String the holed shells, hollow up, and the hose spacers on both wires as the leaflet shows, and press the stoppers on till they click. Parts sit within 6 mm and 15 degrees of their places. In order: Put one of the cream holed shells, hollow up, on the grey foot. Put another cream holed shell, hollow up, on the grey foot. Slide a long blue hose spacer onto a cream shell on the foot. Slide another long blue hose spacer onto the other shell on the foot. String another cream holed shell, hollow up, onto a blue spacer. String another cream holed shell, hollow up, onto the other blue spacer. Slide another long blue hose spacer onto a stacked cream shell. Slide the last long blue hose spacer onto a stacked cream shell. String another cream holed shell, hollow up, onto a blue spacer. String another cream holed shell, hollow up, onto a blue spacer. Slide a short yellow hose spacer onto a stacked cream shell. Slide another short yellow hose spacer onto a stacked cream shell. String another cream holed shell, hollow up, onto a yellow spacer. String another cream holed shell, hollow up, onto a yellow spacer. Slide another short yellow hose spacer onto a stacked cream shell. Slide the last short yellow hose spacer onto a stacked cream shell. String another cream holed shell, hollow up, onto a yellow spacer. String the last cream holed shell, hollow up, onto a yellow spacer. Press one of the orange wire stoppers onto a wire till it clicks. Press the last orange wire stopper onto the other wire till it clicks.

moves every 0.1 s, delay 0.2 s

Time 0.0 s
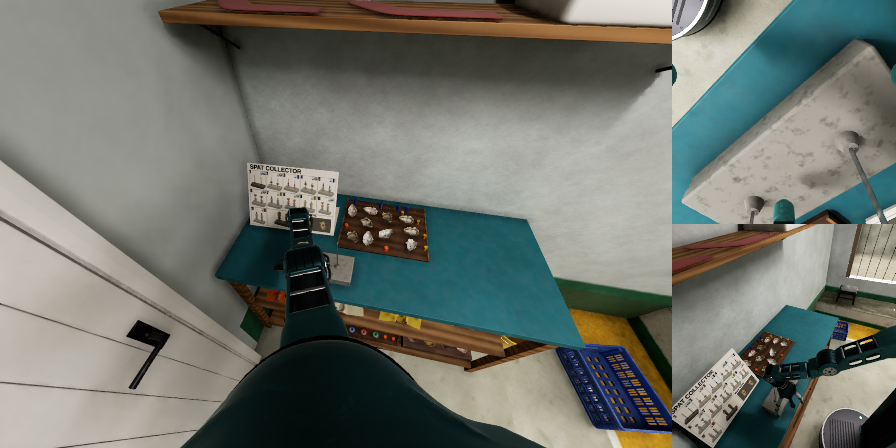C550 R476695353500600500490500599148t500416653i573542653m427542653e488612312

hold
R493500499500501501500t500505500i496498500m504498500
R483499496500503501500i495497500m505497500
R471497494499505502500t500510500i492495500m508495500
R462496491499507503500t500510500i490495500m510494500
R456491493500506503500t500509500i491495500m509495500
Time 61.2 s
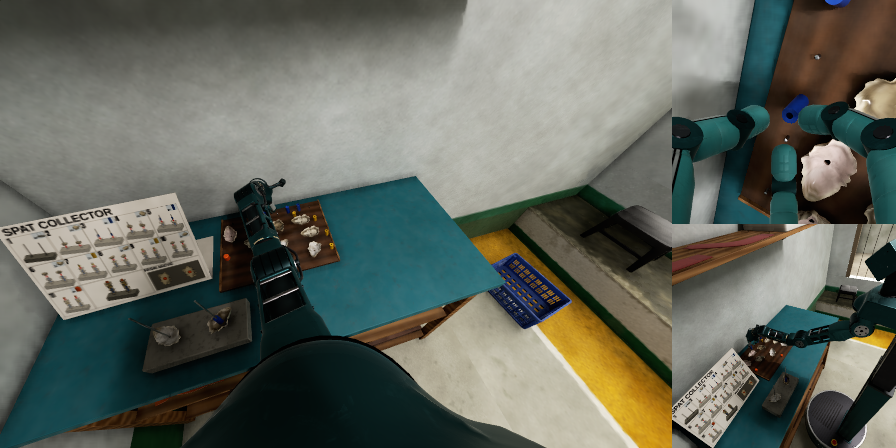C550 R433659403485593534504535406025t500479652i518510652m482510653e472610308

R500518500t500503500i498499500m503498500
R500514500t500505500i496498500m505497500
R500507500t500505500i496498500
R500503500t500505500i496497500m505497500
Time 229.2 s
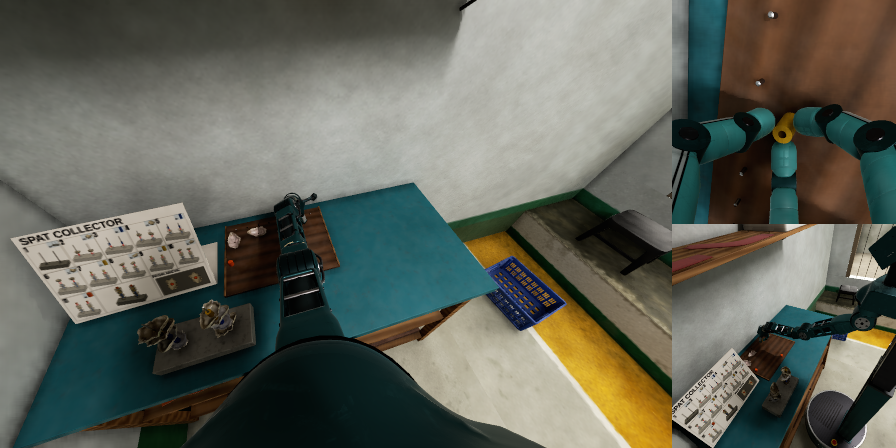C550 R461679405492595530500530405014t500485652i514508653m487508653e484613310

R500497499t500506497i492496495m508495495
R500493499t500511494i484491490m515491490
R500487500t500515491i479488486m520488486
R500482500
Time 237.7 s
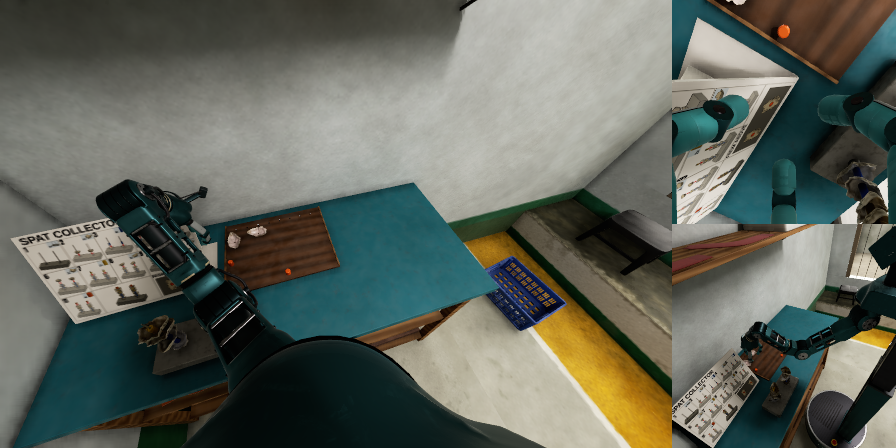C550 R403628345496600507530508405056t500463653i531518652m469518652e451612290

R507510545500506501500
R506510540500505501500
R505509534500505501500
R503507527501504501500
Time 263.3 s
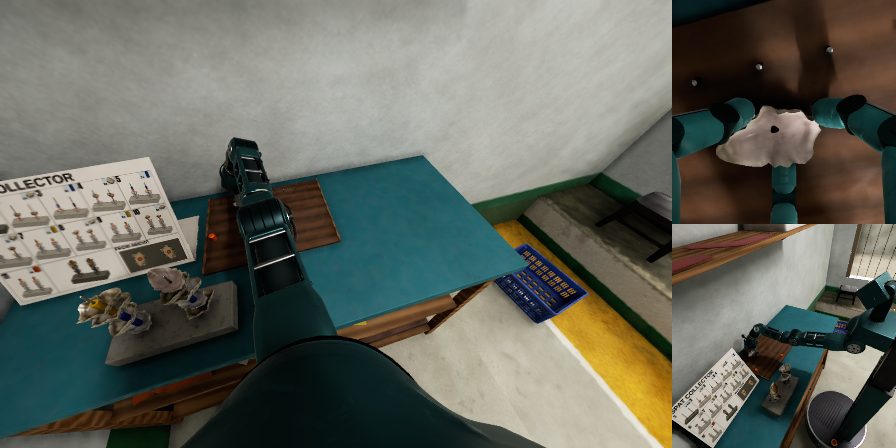C550 R427639390497600505590505456047t500468653i527515653m472516652e471583319

R500497500t500504498i494497497m505497498
R500493500t500507497i491495496m508495497
R500486500
R500481500
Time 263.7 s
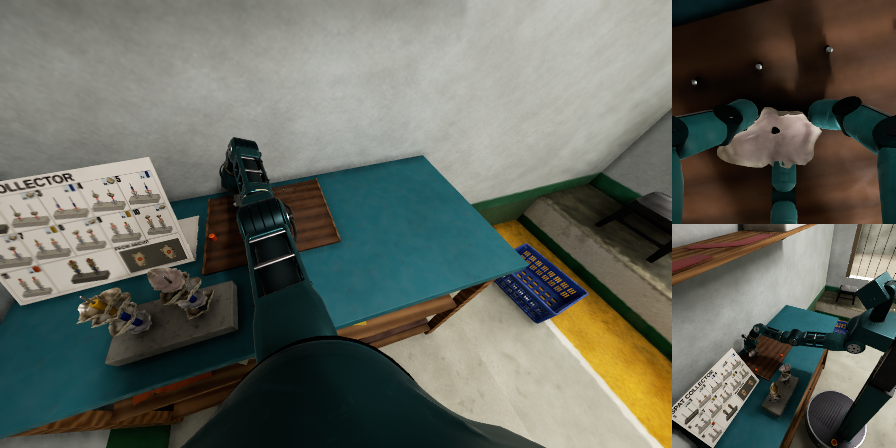C550 R427639390497600505590505456042t500471652i524514652m473515652e471583319

R500477500
R500477500
R500485500
hold
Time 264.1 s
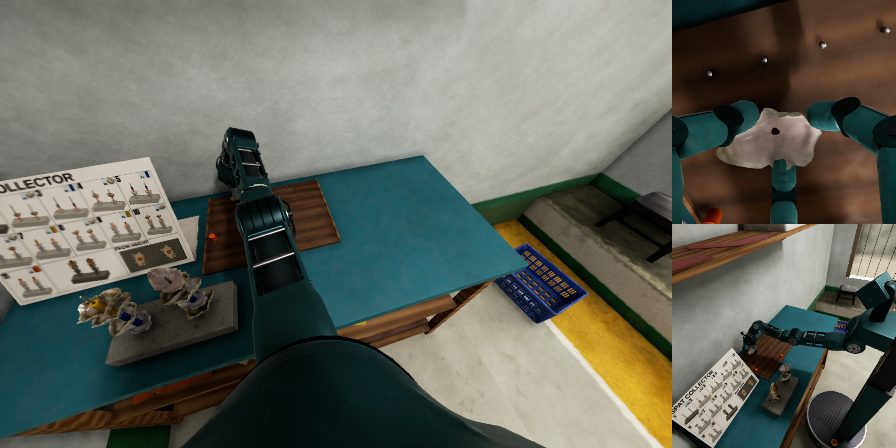C550 R427631391497600506590505456040t500472652i523513652m474515652e471581319

hold
hold
R501498500
R501494499e500499500
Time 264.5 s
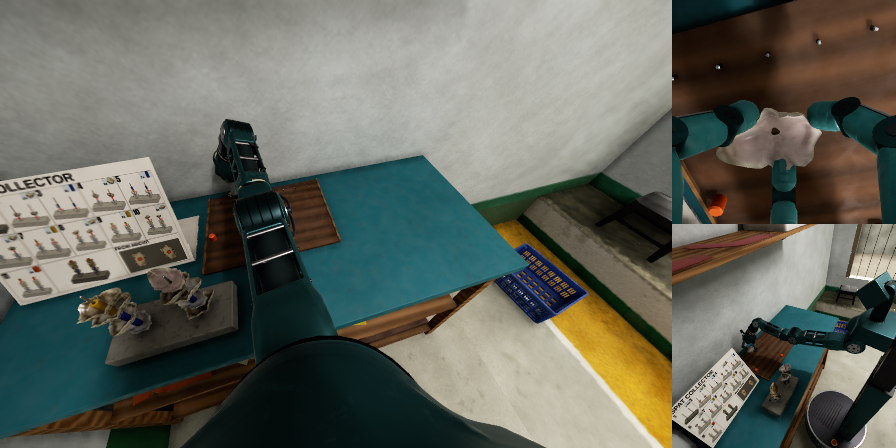C550 R427627391497600505590505456040t500472652i523513652m474515652e470580320

R500489500e501492499
R500484500e500486499
R500479500e501482499
R500479500e501481499
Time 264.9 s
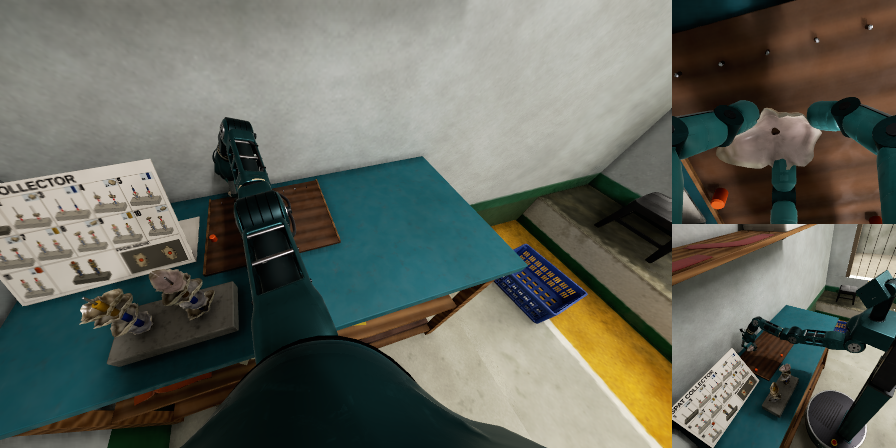C550 R427626390497600505590505456040t500472652i523513652m474515652e471580320

R500482500e501482499
R500483500e501483499
R500483500e501483499
R500481500e501482499
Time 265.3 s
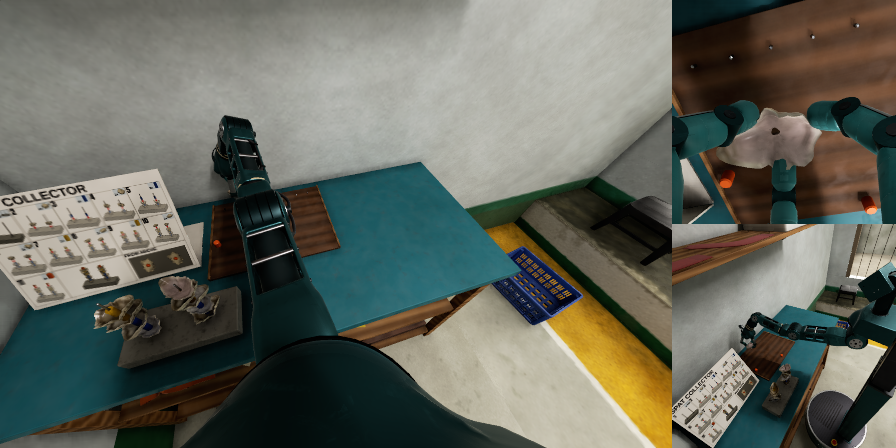C550 R427625390497600505590505456040t500472652i523513652m474515652e470580320

R500483500e501483499
R500483500e501484499
R500485500i493497498m508495497e501485499
R500485500e500485499
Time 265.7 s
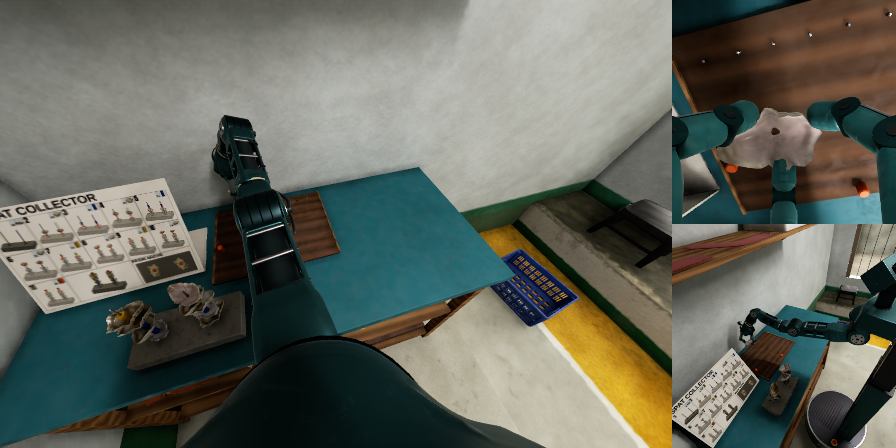C550 R427625390497600505590505456040t500472652i523513652m474515652e470580320

R500484500e501484499
R500483500e501484499
R500484500e501484499
R500484500e501484499
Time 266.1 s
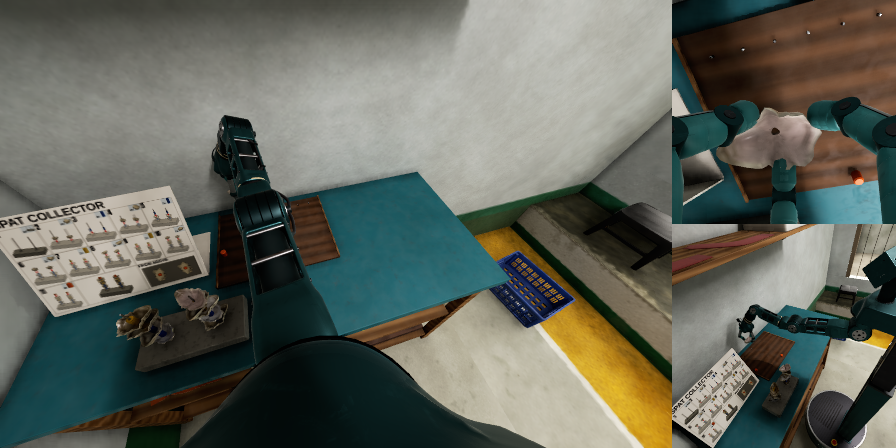C550 R427625390497600505590505456040t500472652i523514652m474515652e471580320

R500485500e501484499
R500484500e500484499
R500483500e501484499
R500483500e501484499
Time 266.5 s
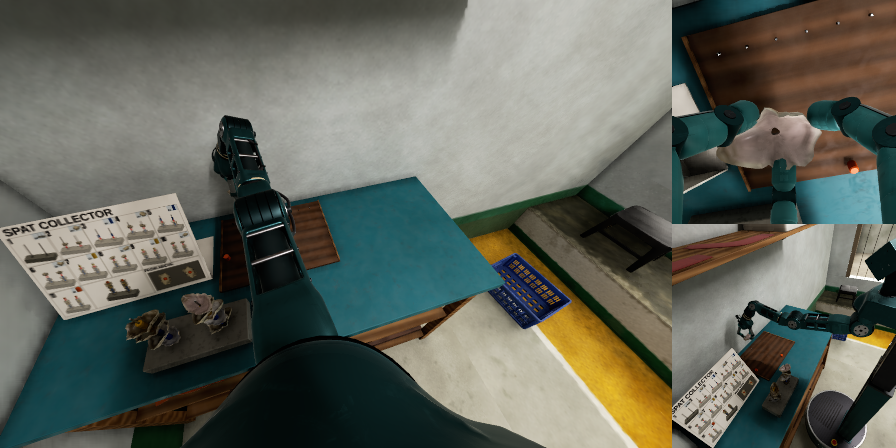C550 R427625390497600505590505456040t500472652i523514652m474515652e470580320

R500484500e501484499
R500484500e501484499
R500484500e501484499
R500484500e501484499
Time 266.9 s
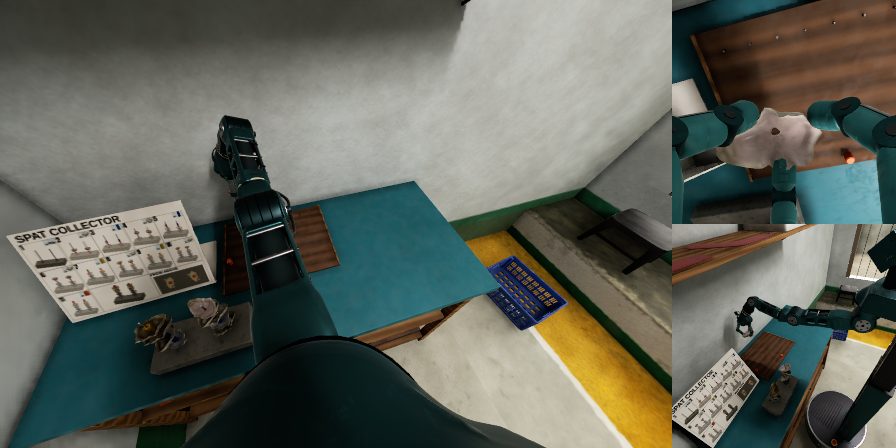C550 R427625390497600505590505456040t500472652i523514652m474515652e470580320

R500483500e501484499
R500484500e501485499
R500487500e501486499
R500493500e501489499
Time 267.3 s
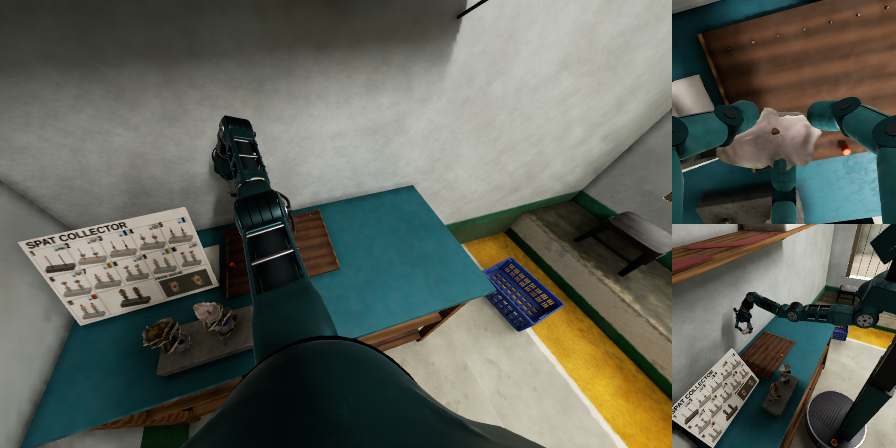C550 R427625390497600505590505456040t500472652i523514652m474515652e471580320

Re501495499
hold
hold
Rt500505499i492497498m508494497
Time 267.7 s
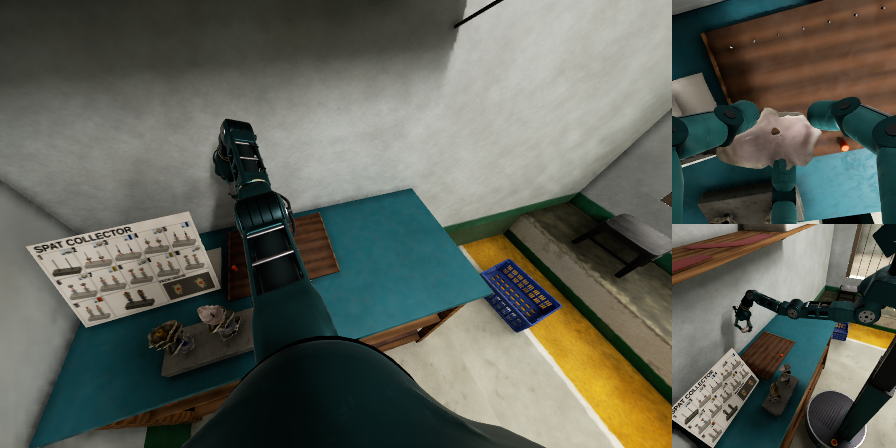C550 R427627390497600505590505456040t500472652i523514652m474515652e471580320

hold
R498497493500499500500
R494495482500498500500t500506498i493497497m508494497
R490495470500497500500i493497497m508494497
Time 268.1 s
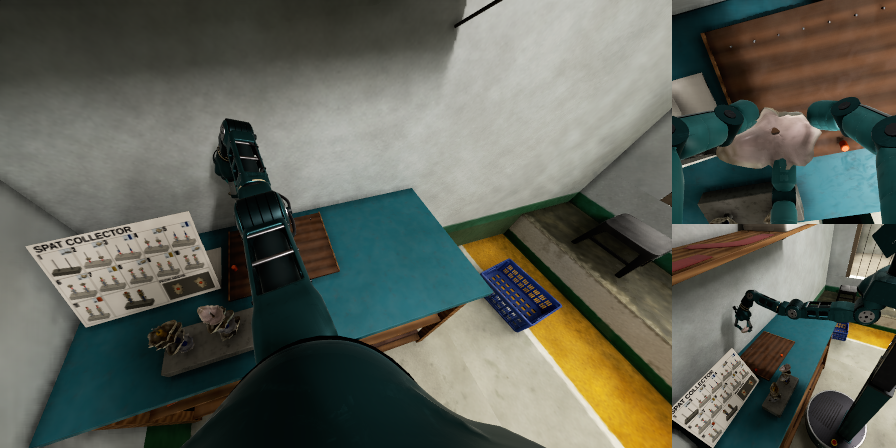C550 R427627390497600505590505456040t500472652i523513652m474515652e471580320

R488495460500496499500i493497497m508494497
R486497453499494499500i493497497m508494497
R485499451499494499500i493497498m508494497
R484500450499493499500i493497498m508494497
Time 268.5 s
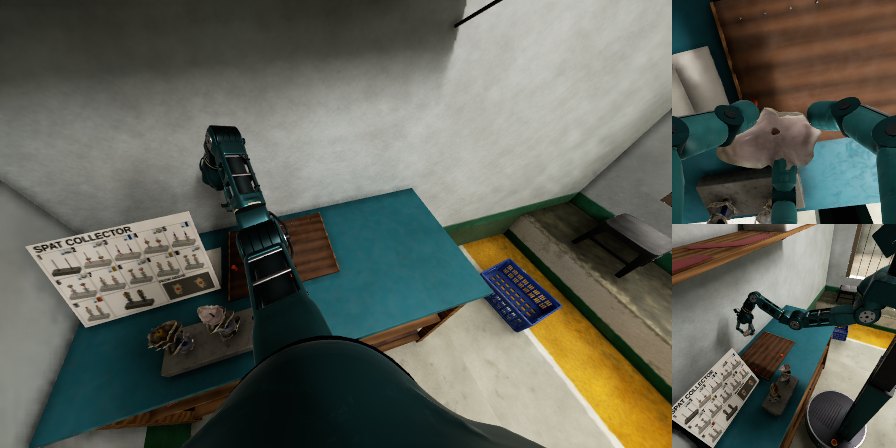C550 R422625376497600506592505461040t500472652i523513652m474515652e468594314

R484501450499493499500i493497498m508494497
R484502450499492499500i493497498m508494497
R484503450498492499500i493497498m508494497
R484504450498492499500i493497498m508494497
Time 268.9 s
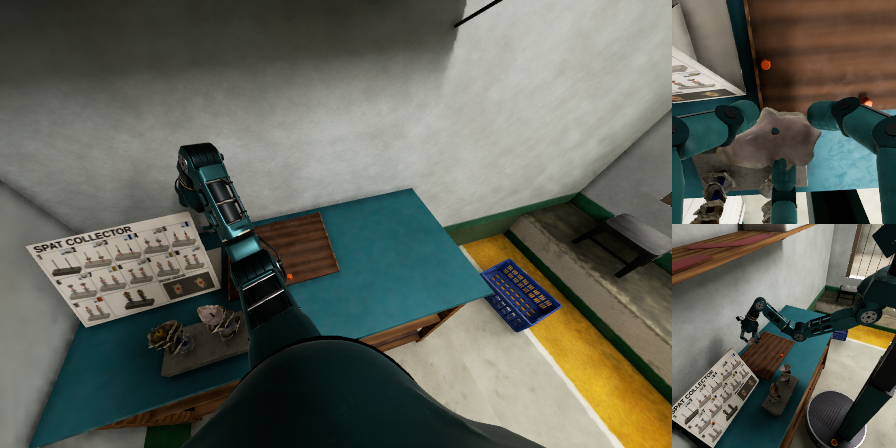C550 R416625355497600506595504470040t500472652i523514652m474515652e464607305

R484505450499491499500i493497497m508494496
R484506450499491499500i493497497m508494496
R484506451499491499500i493497498m508494497
R484506451499490499500i493497498m507494497
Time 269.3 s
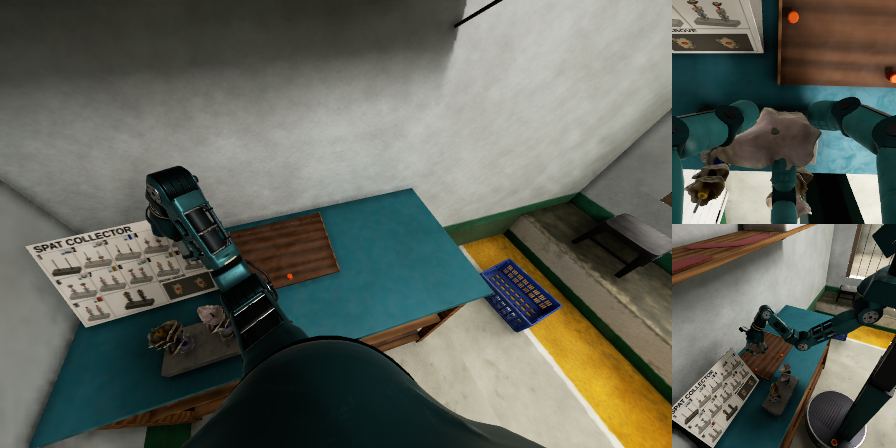C550 R409627333498600505598503483040t500472652i523513652m474515651e460616294

R484507451499490499500i493497498m507494497
R485508452500490499500m507494497
R486509454500490499500i493497498m507494497
R487510457499490499500i493497498m507494497
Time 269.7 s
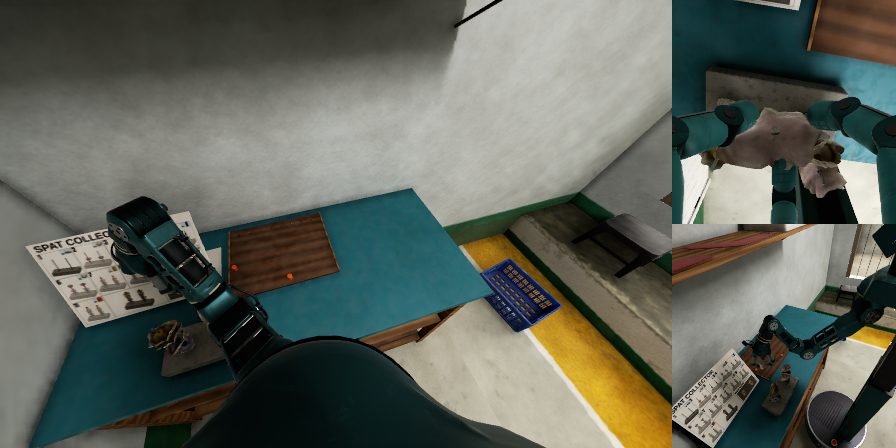C550 R403630312499600504600501497040t500472652i523514652m474515651e456621283

R488509463499491499500i493497498m507494497
R490508469500493499500i493497497m507494497
R492506476500495500500i493497497m507494497
R495505483499496500500m507494497
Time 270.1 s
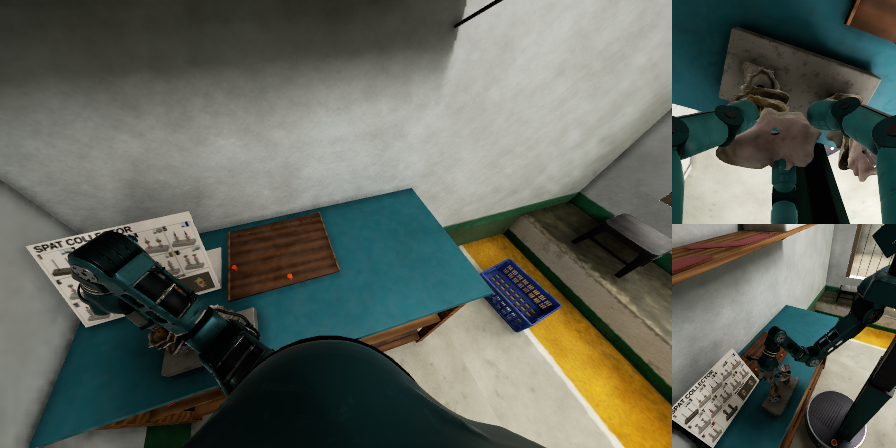C550 R397634295500600504599500511040t500472652i523514652m474515651e453625273

Ri493497498m507494497
Ri494497498m507494497
Rm507494497
Ri493497498m507494497
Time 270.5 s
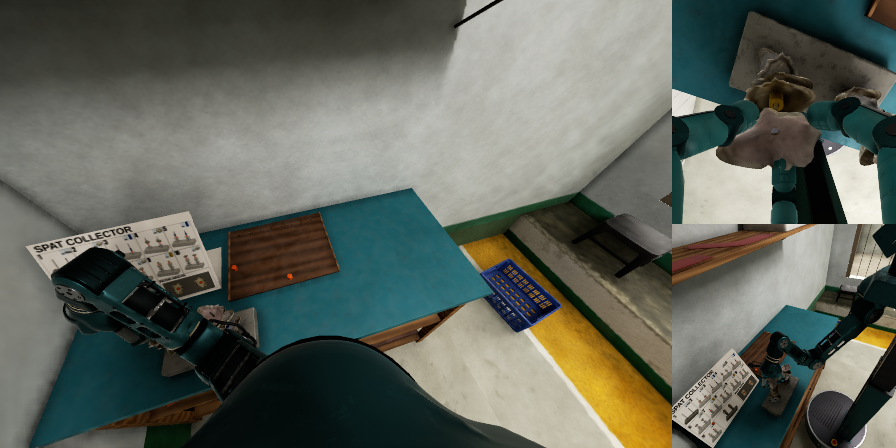C550 R396636289500600504599499516040t500472652i523513652m474515651e453627269

Ri493497498m507494497
Ri493497498m507494497
R500499500i493497498m507494497
Ri493497498m507494497
R500499500i493497498m507494497
Ri493497498m507494497
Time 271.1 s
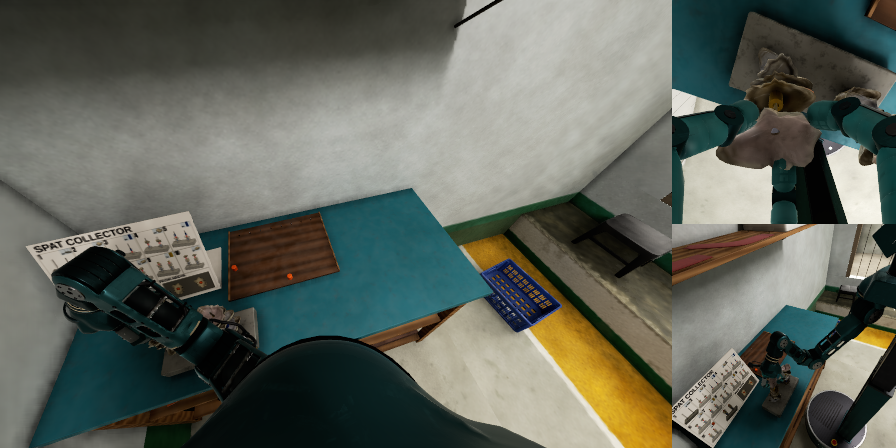C550 R396635289500600504599500516040t500472652i523513652m474515651e453627269

Ri493497498m507494497
Ri493497498m507494497
R500504500i493497498m507493498
R500508500i493497498m507493498
R500509500i494497498m507493497
R500507500i494497498m507493497
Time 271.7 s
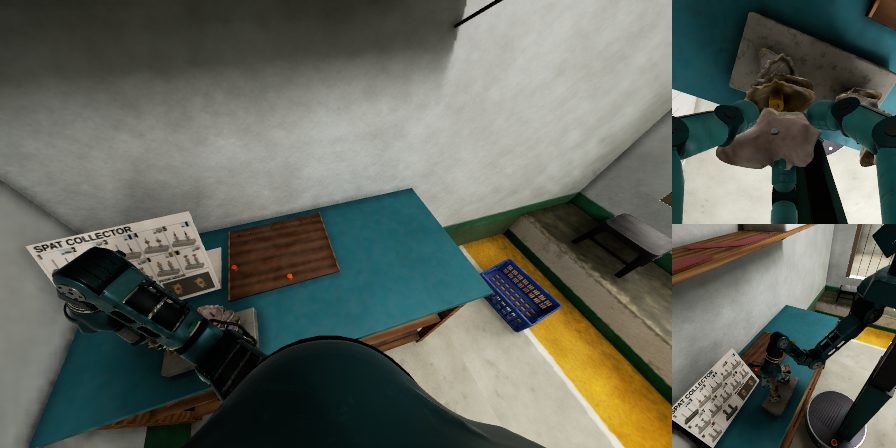C550 R396636289500600504599500516040t500472652i523513652m474515651e453627269

R500506500m507493497
R500505500m507493497
Rm507493497
Rm507493497
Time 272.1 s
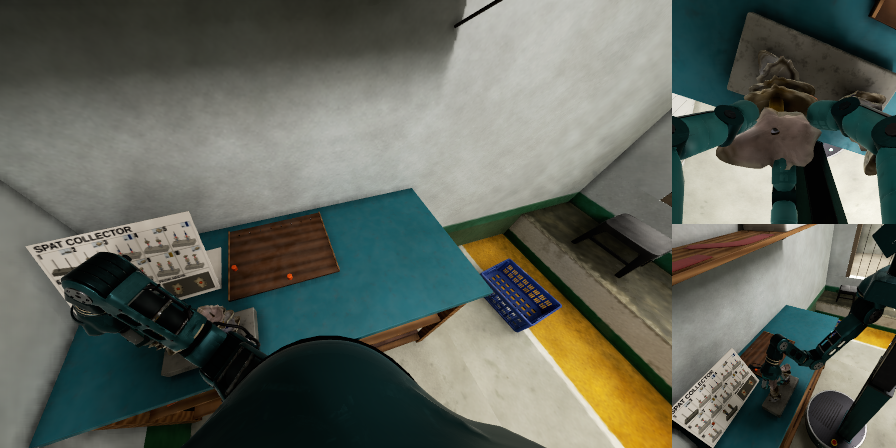C550 R395639289500600504599500516040t500472652i523514652m474515652e454629268

Rm507493497
Rm507493497
R500501500m507493497
R500508500m507493497
R500514500t500505499i495498499m505495498
R501512500t500502499i498499499m502498499
R501507500t500499500i501500500m499500500
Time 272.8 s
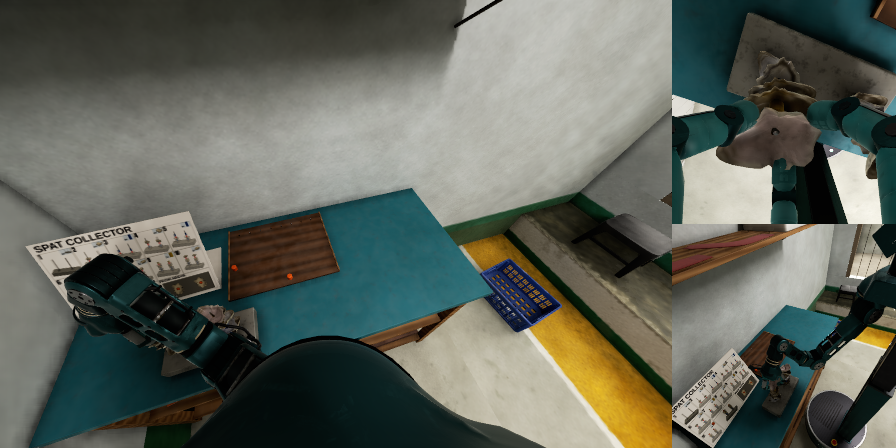C550 R395641289500600504599500516040t500472652i523514652m474515652e455629268

Rt500499500i501501500
R500501500t500498500i502501500m499501500
Rt500498500i502501500m498501500
Rt500494500i506504500m495503500
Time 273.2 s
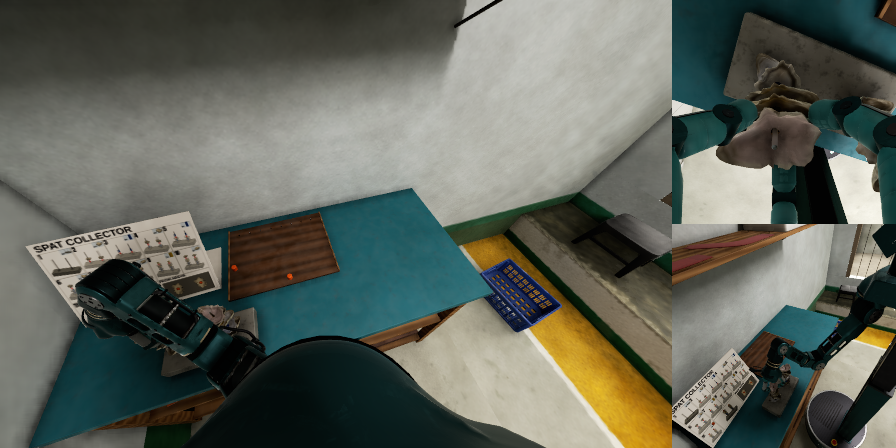C550 R396645289500600504599500516043t500470652i525514653m473516652e457631267

Rt500492500i508505500m492504500
Rm494503500
Rm498501501
hold
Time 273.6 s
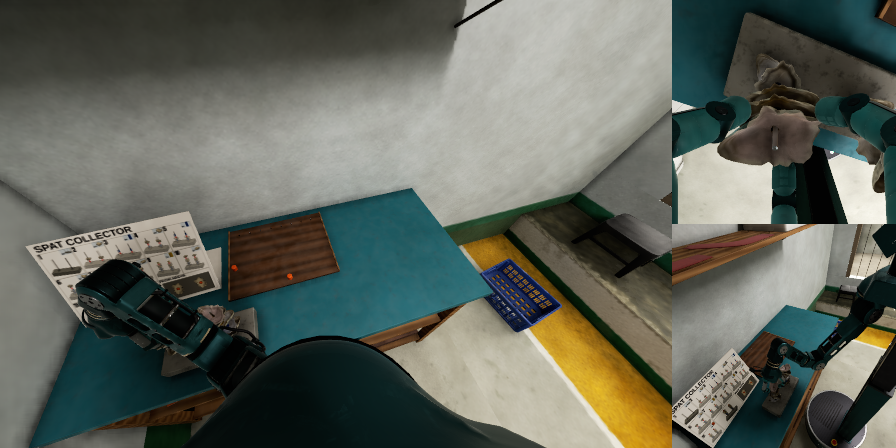C550 R395645289500600504599500516055t500464653i530517653m468518652e457631267

R500496500e501496499
R500489500e501488499
R500482500e501481499
R500478500e501479499
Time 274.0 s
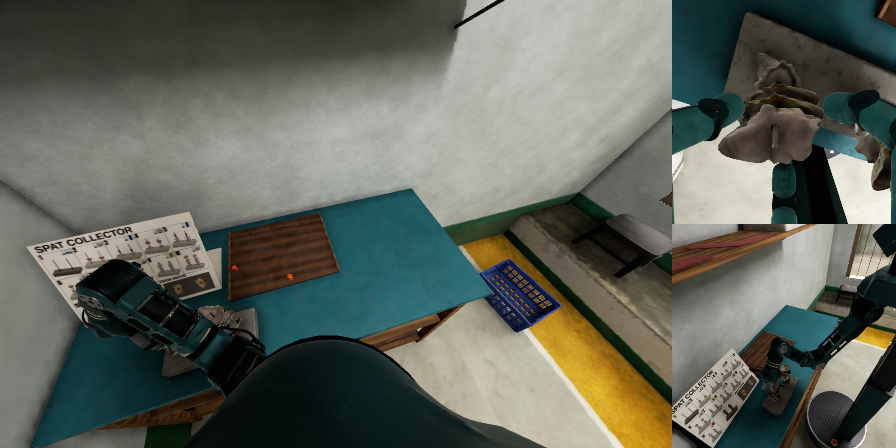C550 R395645289500600504599500516061t500461653i534519653m466519653e457632267

R500480500e501480499
R500486500e501486499
hold
R500499500
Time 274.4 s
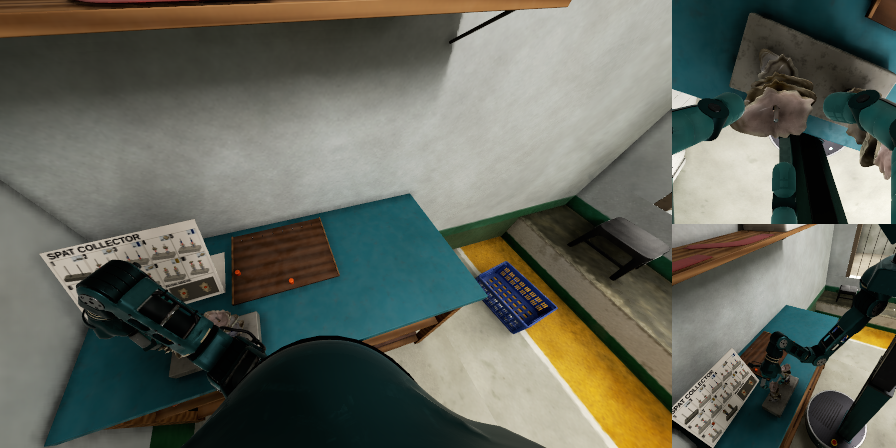C550 R395645289500600504599500516061t500461653i534519653m466519653e457632267

hold
hold
hold
R505487503500501501500
R510475508500502501500
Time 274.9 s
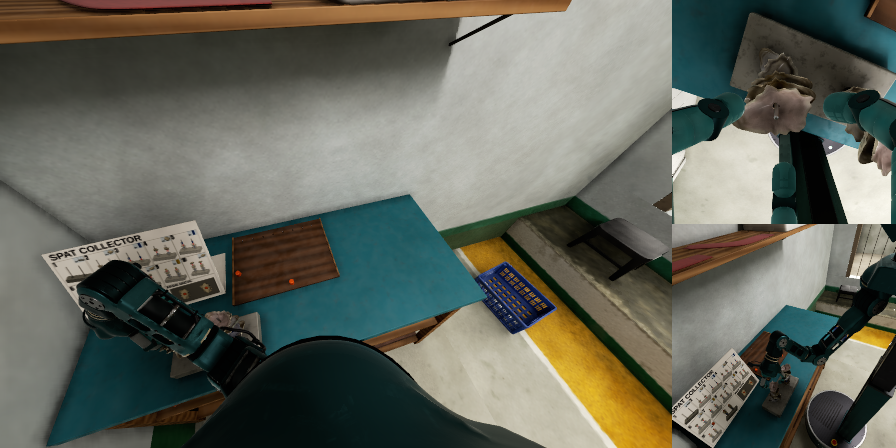C550 R395645289500600504599500516061t500461653i534519653m466519653e457631267

R521476518501505501500
R532484527501508502500t500501500i499499500m501499500
R540496532500510502500t500504499i495497498m506497498
R542505534500512501500t500502500i498499500m503498500
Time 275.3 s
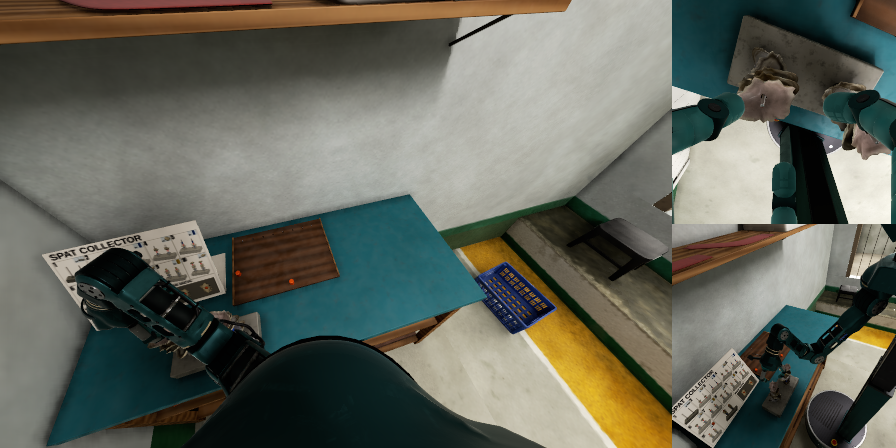C550 R398639291498600504599501514061t500461653i534519653m466519653e457630270

R542511534500512500500t500505500i496498500m504498500
R540515533500512499500t500502500i498499500m502499500
R539520533499512499500t500506499i493496498m507496498
R538523532499512499500t500504500i497498500m504498500
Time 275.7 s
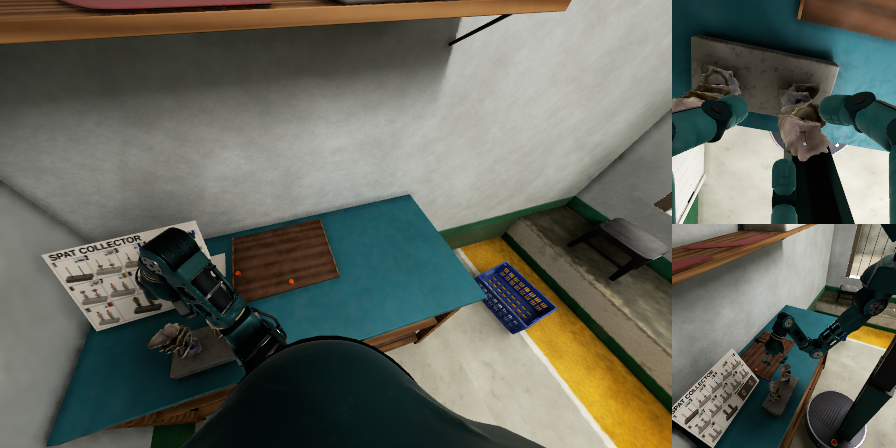C550 R417639307496600505600504495054t500464652i531518652m470517653e467634276

R538526531500512500500t500508501i494496501m503498501
R537528530501511500500t500503501i496498501m503499501
R535530529501511500500t500505500m504498500
R533532528501511500500t500502500m502499500
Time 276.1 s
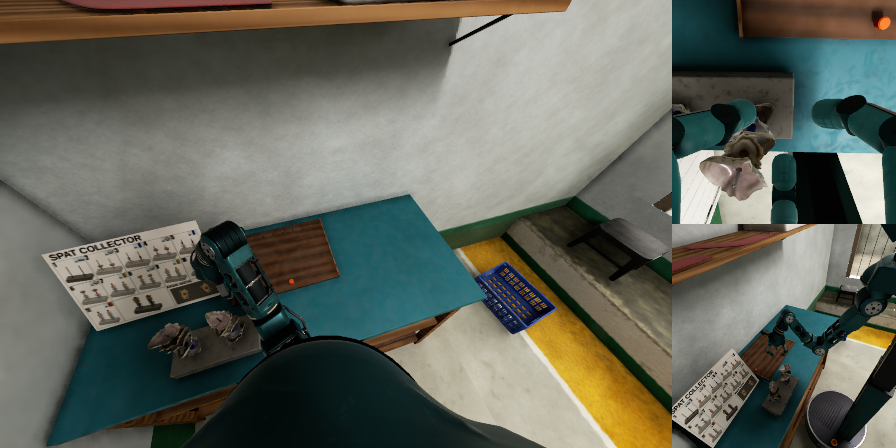C550 R434648321498600504597503478042t500471652i526515652m475514652e480638277

R532535527501510501500t500505498i496497498m504497498
R530537525501509501500t500502500i498499500m502499500
R528539523501508500500t500502500i499499500m502499500
R525540520501506500500t500504499i496497498m505497498
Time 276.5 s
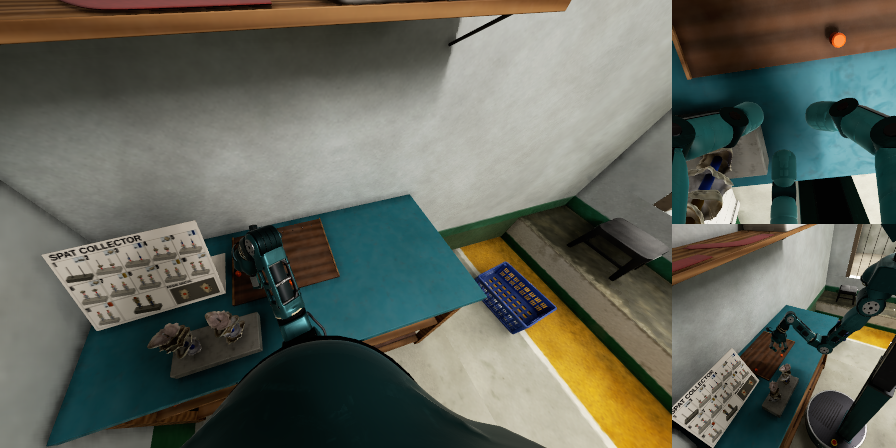C550 R448662333498600505593504462033t500475652i522513652m478512652e490642274

R520539516501505500500t500501500i499500500m501500500
R515535512501504501500t500503499i496498499m504498499
R510529509t500498501i501501502m498501502
R506523506501502500500m498501501
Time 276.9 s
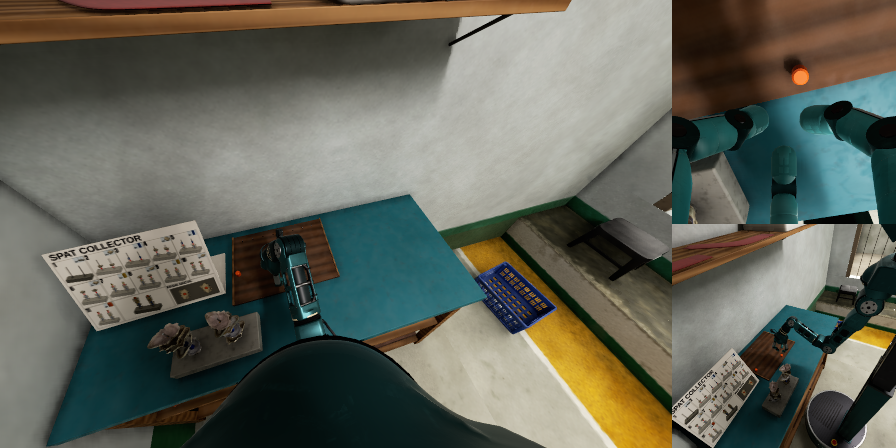C550 R459680342498600505588504453025t500479652i518511651m482510651e495644272

R503513502
R501504500501500500500
R500500500
hold
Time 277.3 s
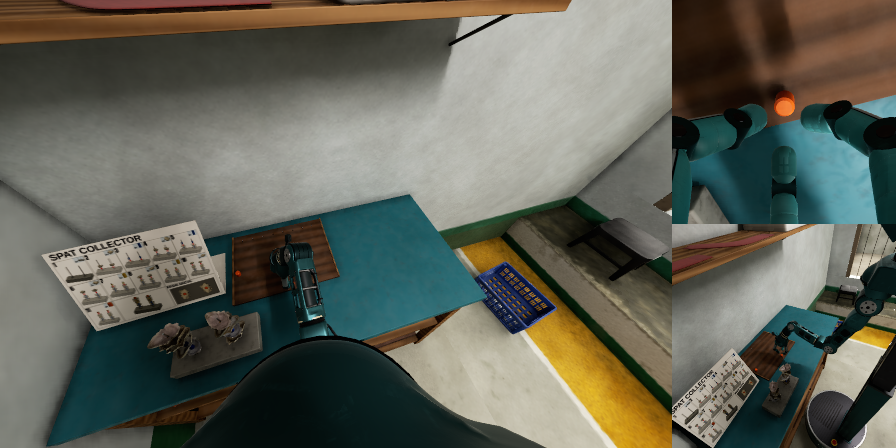C550 R462689345497600506587505451028t500478652i519511652m481511652e497645270

R500501500
R499509501
R499517502
R499520502
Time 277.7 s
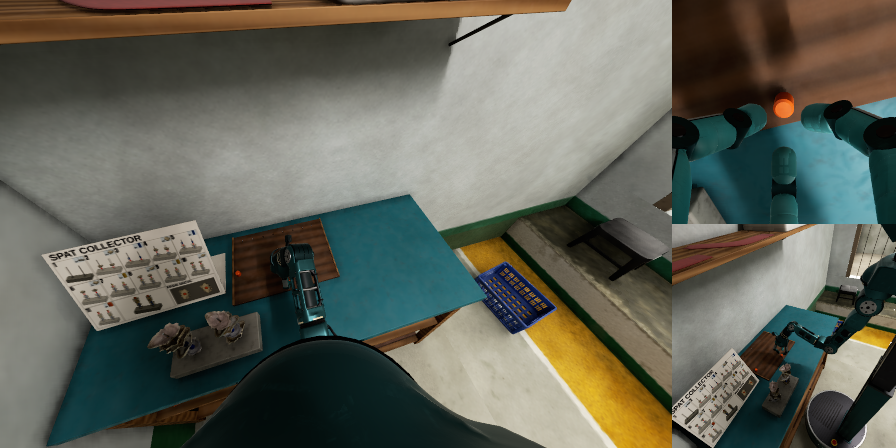C550 R462690345497600507587506451029t500477652i519511653m480511652e497645270

R500519501t500503500i497498500m502499500
R500514500t500505500i495497500m504498500
R500508500t500505500m504498500
Rt500505500i495497500m504498500
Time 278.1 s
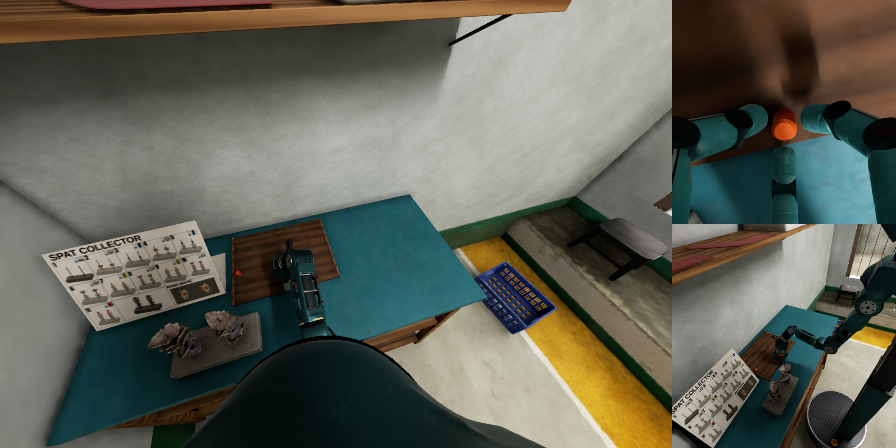C550 R462698346497600506587506451026t500479652i518510653m481511652e497645270

Rt500505500i495497500m504498500
R500496500t500505500i495497500m504498500
R500492500t500501499i498499498m502499499
R500486500t500509495i488493492m512493493
